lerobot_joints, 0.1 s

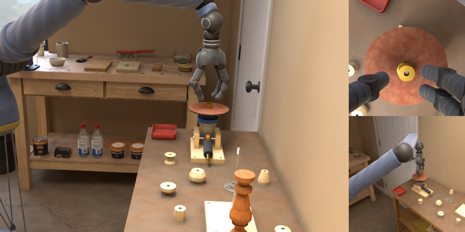R joints 6 122 -19 89 -78 31 113, 488 -892 1079, 2 -2 -100, 88 -47 2, 42, tips 0 -36 176, 15 29 177, -15 29 177. Torso joints 578. Base. Camera -795 -1697 1504, 76 57 -32, 61 -79 4
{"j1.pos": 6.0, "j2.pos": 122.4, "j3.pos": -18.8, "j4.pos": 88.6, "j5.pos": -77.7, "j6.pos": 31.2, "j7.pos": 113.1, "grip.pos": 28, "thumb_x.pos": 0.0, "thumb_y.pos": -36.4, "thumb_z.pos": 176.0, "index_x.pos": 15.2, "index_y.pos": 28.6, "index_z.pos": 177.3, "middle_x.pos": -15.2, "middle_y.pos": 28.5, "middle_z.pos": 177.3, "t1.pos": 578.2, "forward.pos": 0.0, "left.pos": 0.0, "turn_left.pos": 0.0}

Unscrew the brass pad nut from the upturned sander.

{"j1.pos": 4.5, "j2.pos": 123.4, "j3.pos": -19.8, "j4.pos": 88.7, "j5.pos": -75.6, "j6.pos": 32.8, "j7.pos": 135.5, "grip.pos": 23, "thumb_x.pos": 0.0, "thumb_y.pos": -31.1, "thumb_z.pos": 175.7, "index_x.pos": 15.2, "index_y.pos": 28.6, "index_z.pos": 177.5, "middle_x.pos": -15.2, "middle_y.pos": 28.6, "middle_z.pos": 177.5, "t1.pos": 578.1, "forward.pos": 0.0, "left.pos": 0.0, "turn_left.pos": 0.0}
